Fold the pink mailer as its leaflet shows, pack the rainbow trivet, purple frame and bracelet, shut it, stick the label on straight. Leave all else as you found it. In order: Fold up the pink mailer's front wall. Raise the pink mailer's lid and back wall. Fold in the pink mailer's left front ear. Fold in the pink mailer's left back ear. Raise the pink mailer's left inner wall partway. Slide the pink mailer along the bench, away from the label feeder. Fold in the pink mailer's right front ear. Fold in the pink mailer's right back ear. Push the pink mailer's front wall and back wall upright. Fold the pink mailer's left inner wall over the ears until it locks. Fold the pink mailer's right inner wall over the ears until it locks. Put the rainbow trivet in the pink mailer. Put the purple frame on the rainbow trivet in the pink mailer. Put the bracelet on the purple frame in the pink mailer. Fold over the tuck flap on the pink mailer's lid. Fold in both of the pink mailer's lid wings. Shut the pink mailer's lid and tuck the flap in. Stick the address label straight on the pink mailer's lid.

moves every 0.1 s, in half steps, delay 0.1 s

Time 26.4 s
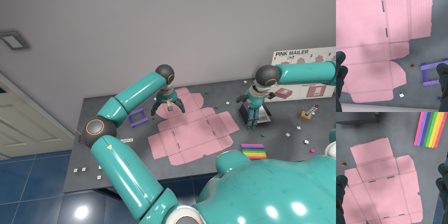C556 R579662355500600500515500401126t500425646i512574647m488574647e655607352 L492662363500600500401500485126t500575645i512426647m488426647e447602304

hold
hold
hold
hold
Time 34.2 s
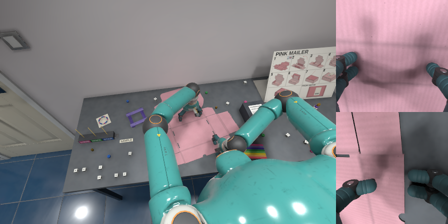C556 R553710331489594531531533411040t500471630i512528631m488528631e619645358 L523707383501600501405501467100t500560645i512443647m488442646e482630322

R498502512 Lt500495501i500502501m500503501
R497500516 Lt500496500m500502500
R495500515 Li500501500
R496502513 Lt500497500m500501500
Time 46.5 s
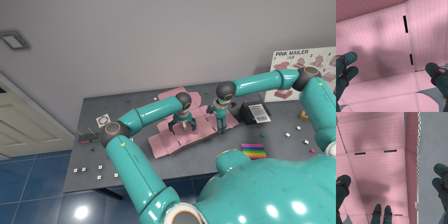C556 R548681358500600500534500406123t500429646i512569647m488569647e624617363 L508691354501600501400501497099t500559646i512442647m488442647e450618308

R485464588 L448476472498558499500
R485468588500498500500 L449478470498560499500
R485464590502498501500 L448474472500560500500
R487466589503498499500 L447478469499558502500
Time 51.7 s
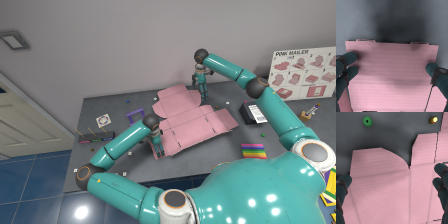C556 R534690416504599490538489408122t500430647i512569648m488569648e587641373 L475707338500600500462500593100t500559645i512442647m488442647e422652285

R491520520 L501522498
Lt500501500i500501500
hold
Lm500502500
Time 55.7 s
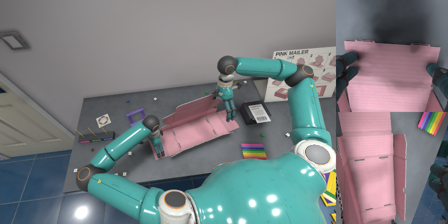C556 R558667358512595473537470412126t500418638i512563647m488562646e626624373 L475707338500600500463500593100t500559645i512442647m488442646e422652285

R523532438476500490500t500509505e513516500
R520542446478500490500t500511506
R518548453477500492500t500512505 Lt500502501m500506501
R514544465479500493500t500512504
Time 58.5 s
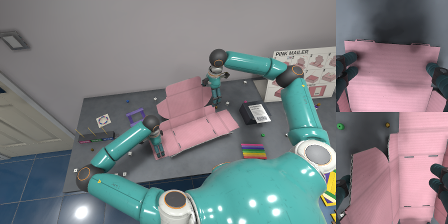C556 R544671392500600500539500408111t500435645i512563647m488563646e616625375 L475707338500600500463500593100t500559646i512442646m488442646e422652285

R522502535 L500484500
R556486534e547488493 L501444503
R571478526 L504412506500498500500i500499500m500499500
R568482517t500505500i500496500m500495500 L503406505t500495500i500504500m500502499
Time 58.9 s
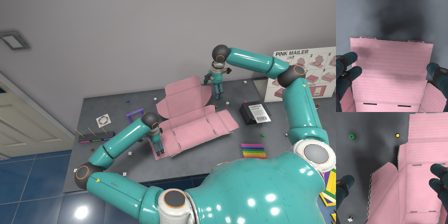C556 R551670399500600500538500408111t500435645i512563647m488563646e620625374 L475700339500600500462500593098t500560646i512443647m488448648e422650286

R554490503t500513500i500488500m500487500 L496412520500498500500t500494500m500502499
R541496493m500487500 L492420535t500494500i500505500e510454527
R532500481t500509500i500488500m500487500 L488428549t500496500i500504500e513446530
R525502477t500505500i500488500m500487500 L485432558t500497500i500503500e518442534
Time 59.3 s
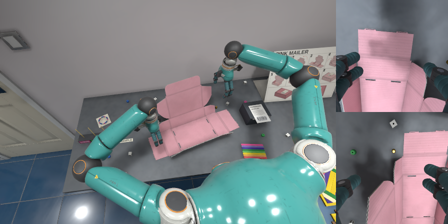C556 R563667398500600500539500408086t500447645i512551647m488550646e632623371 L474679346500600500461500592089t500554646i512447647m488449647e424637291

R514502484t500504500i500488500m500487500 L483436564t500499500i500501500e523444537
Rt500505500i500488500m500487500 L483442562t500497500i500504500m500504500e523452533
R500502500t500507500i500489500m500495500 L489464539t500499500i500501500m500500499e516474522
Rt500509500i500495500m500495500 Lt500496500i500504500m500503500e504492506
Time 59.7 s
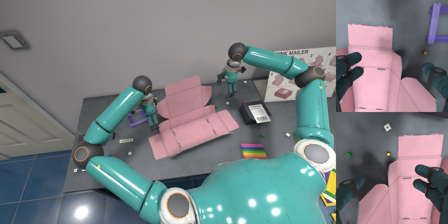C556 R565668396500600500539500408068t500453645i512538647m488537646e634623370 L470667357500600499461501592084t500552646i512450647m488451646e429628298

Rt500509500i500495500m500496500 Lt500499500i500499500m500498500
Rt500511500 Lt500500499
Rt500506500i500493499m500494500 Lt500501500
Rt500502500i500499500m500499500
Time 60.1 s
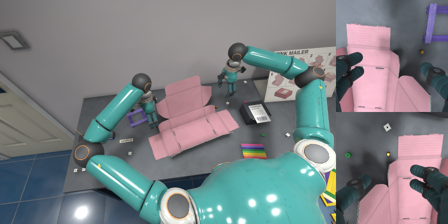C556 R565668396500600500539500408054t500463645i512534647m488533646e634623370 L470667357500600500461500592084t500551645i512450647m488450647e429628298

Rt500505499i500496499m500496499
Rt500502500i500502500m500502500 L499502502
hold
Rm500502501
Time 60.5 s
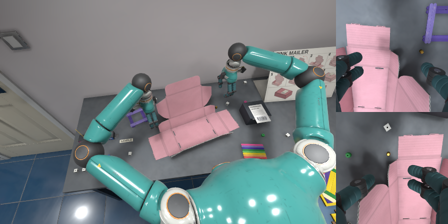C556 R565668396500600500539500408049t500466645i512532646m488532646e634623370 L470667357500600500461500592085t500551646i512450647m488450647e429628298

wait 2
B496499501
B484496505
B469492510
B458489512
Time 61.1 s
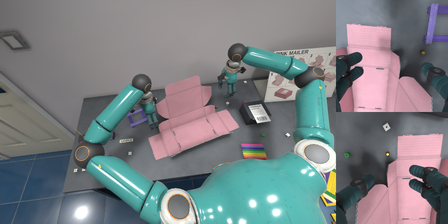C556 R565668395500600499539499408050t500466645i512533646m488533647e635623369 L471668356500600499461501592085t500551646i512450647m488450647e430628295

B457489512
B467492510
R496504505 B483496506
hold
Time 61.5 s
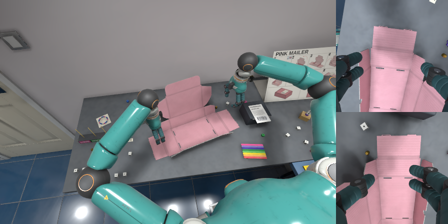C556 R571667377500600500542500409050t500466645i512533646m488533647e641623356 L479666335500600500458499591085t500551646i512450647m488450646e439628274

hold
hold
hold
hold
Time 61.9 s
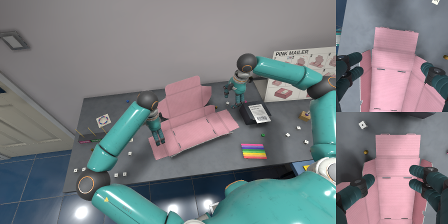C556 R570668379500600500543500409050t500466645i512533646m488533647e641623356 L477667336500600500457500590085t500551646i512450647m488450646e439628275

hold
hold
R500496500 L500496500
R501482498502500501500e497506501 L501482498502500501500e503504503
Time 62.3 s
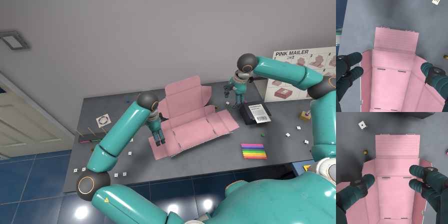C556 R570668378500600500543500409050t500466645i512533646m488533647e641623356 L478667336500600500457500590085t500551646i512450647m488450646e439628275

R501462498e494504500 L501462498e507496503
R500448500502500501500e490488494 L500448500502500501500e511480500
R500440500502500501500e489476489 L500440500502500501500e515470499
R501440498e488470487 L501442498e516466498
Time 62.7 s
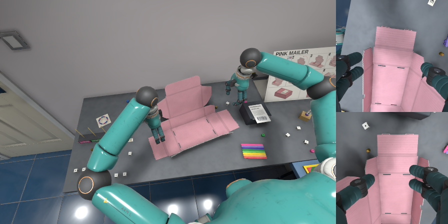C556 R570659378499600501543502410050t500466645i512533646m488533647e640623356 L478659336499600502457498591085t500551646i512450647m488450646e440626275

R501452498e489470485 L501452498e517466494
R500462500e490470481 L500460500e518466492
R502468501e489472479 L500466500e521468491
R500482500e486480475 L500482500e523478490
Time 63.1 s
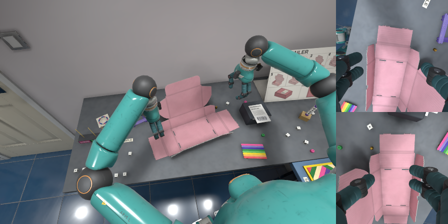C556 R570648378499600502542502409050t500466645i512533646m488533647e637616352 L478647335499600502457498590085t500551646i512450647m488450646e444618274

R499502502497500497500e483494476 L499502502496500499500e523492492
R499514504e487508489 L499514504e515506499
hold
hold
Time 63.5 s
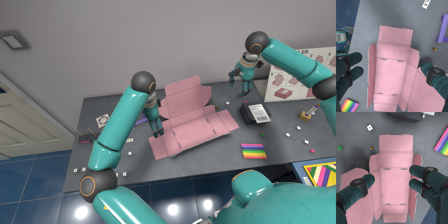C556 R570647378501600500543500409050t500466645i512533646m488533647e634615348 L478647336500600499457501590085t500551646i512450647m488450646e448617273

hold
hold
R470524484499504504500e493494502 L511538487502502494500e485502479
R439552470498506506500e482492502 L524580477504504489500e471506459
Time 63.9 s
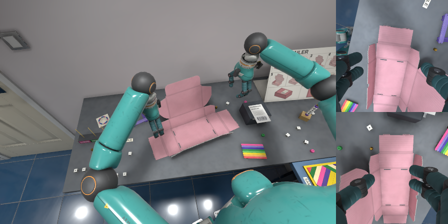C556 R570647378500600500543500409050t500466645i512533646m488533647e634614348 L478646336500600500457500590085t500551646i512450647m488450646e448616273

R427562461498508506500e471508504 L528596472505504487500e472526455
R427556461498508506500e463524503 L528592472507504488500e479542460
R429560462498508506500 L530594473507504488500
R429560462498508506500 L532594474505504487500
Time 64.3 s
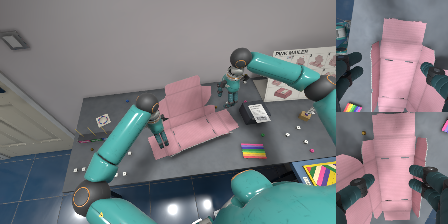C556 R554661370496600498537500407050t500466645i512533646m488533647e626618349 L484668330509599504461500592085t500551646i512450647m488450646e442625262

R428560464498508506500 L530594473505504487500e493564463
R428562464498510506500 L527588474505504487500
R429560462498510506500 L517554483504504491500
R435556464498508506500
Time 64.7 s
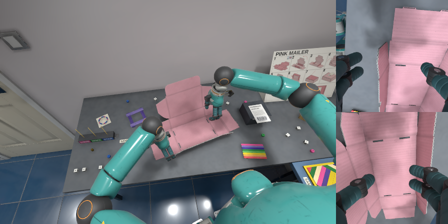C556 R540672362493600497531499405050t500466645i512533646m488533647e618624348 L490686325518598507463500593085t500551646i512450647m488450646e441634257

R459534478
R487510495
R500500500501500503500
L500500500
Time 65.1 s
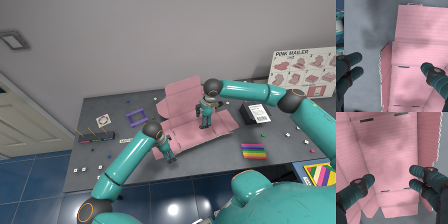C556 R531680357491599496528499404050t500466645i512533646m488533647e611629346 L491688324519598507464500593085t500551646i512450647m488450646e441636256

hold
hold
hold
R500498500
R502496501 L500498500
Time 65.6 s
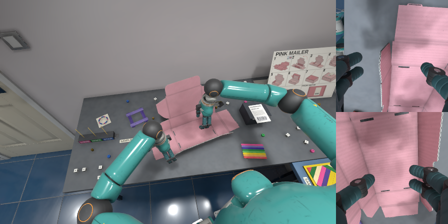C556 R531680357490599496528499404050t500466645i512533646m488533647e611629346 L491688324519598507464500593085t500551646i512450647m488450646e441636256

hold
hold
hold
R501538498
R500576496
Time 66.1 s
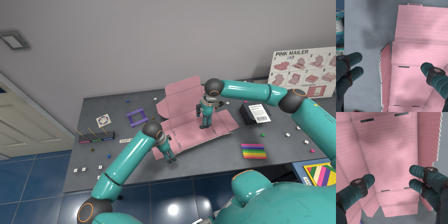C556 R531680357489599497528500404050t500466645i512533646m488533647e612631346 L491688324519598507464500593085t500551646i512450647m488450646e441636256

R500594496499500497500
R501586496 L499504502
R501576496 L501526509
R501562498 L503552514
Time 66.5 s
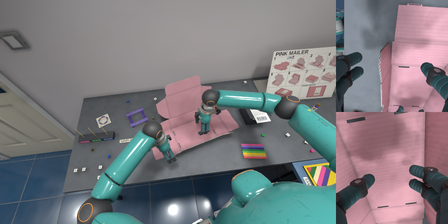C556 R531697356491599496528498404050t500466645i512533646m488533647e611638344 L491688325519598507464500593085t500551646i512450647m488450646e441636256

R500542500 L502564518502498501500
R501526498 L498558521
R500520500 L494536526
R502522501 L490512532
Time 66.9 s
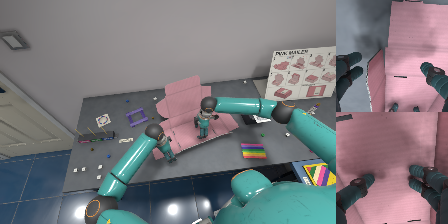C556 R531707356490599496528499404050t500466645i512533646m488533647e610643343 L491701329519598508463500593085t500551646i512450647m488450646e445643259

Ri500500501 L487496538
R503522499i500500502 L490492543
Rt500499501 L496490550
L505492553501500498500
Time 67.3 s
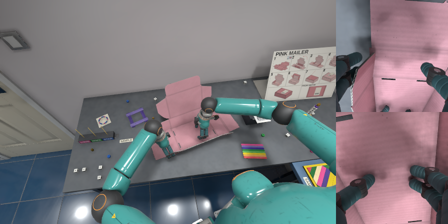C556 R531707356490599496528499404050t500466645i512533645m488533647e610643342 L489701337519598508463500593086t500551646i512450647m488448646e448642265

Ri500500503 L518496554502500494500m500502500
L527500551504500491500m500503500
L538504545507500488500
L546506535507498488500m500503501
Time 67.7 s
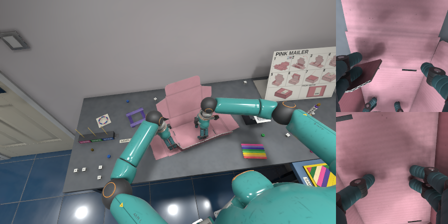C556 R531707356491599496528499404050t500466645i512533646m488533647e610643343 L494700347524597509464500593085t500551646i512450647m488448646e454644272

L554510521506498490500
Ri500501503 L558512505505500491500
Rt500499501 L551514490502500494500
L539510483
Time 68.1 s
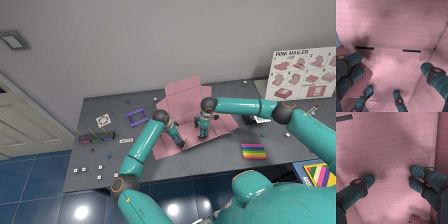C556 R531707356491599496528498404050t500466645i512533646m488533647e610643343 L504702351531594512464500593084t500551646i512450647m488451647e457647274

L523506485m500499500
R502524501 L509502493m500498500
hold
L499500502
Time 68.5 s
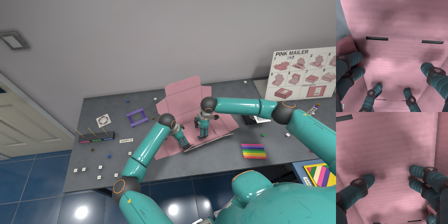C556 R531707356491599496528498404050t500466646i512533646m488533647e610643343 L510704347532594513463500593084t500552646i512450647m488451647e458649273

Ri500502503 Lm500498499
hold
Lm500498499
L492500503m500498500
Ri500502502 L458492503499500502500m500497500
L421484504498500506500
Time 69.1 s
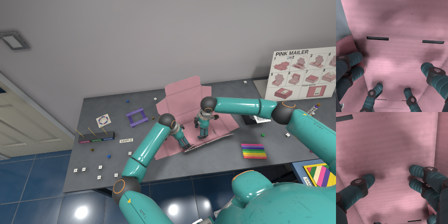C556 R531707356491599495528498404050t500466646i512533647m488533647e610643343 L509704347532594513464500593085t500552646i512450647m488450646e457649272

L406484500499504508500
L407490496499508508500m500501500
L413498488498510510500m500501500
Rt500498500i500503502 L416504485499514513500
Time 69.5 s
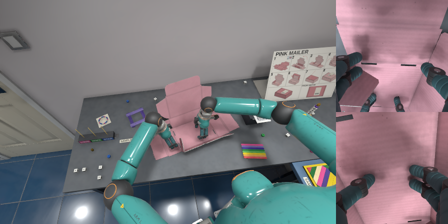C556 R531707356491600495528498404050t500466646i512533647m488533647e610643343 L492701347527596511466499594085t500551646i512450647m488448646e452645269

L421508493499516513500
L432510510500518511500
L456510537502518507500
Ri500503502 L485508556503518503500
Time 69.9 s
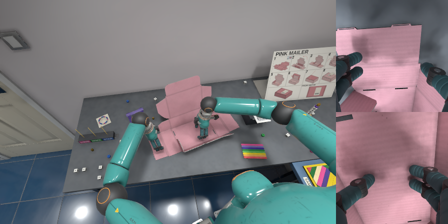C556 R531707356491600495528498404050t500466645i512533647m488533647e610643343 L475702345520598508477496597085t500551646i512450647m488449646e449642267

L524504548
L550502526502504501500
Ri500503502 L544498498e499498502
Re506504500 L528494477
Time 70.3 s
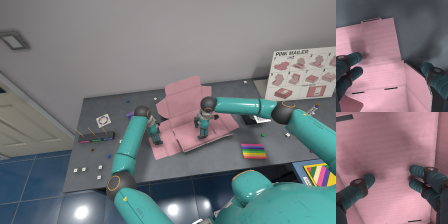C556 R531707356491599495528498404050t500466645i512533646m488533647e610643343 L478703354520598508486495599085t500551646i512450647m488449646e456642275

L522488466
L525482463
L534480468
L542486474
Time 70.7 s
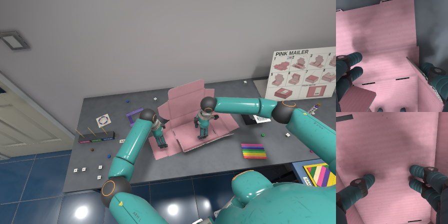C556 R531707356491599495528498404050t500466645i512533646m488533647e610642343 L485699346519598509486494599086t500552646i512450647m488449646e451641269

Rt500497501 L551492483500496494500
L557498492500494489500
L557504503503496486500
L554510515503498486500
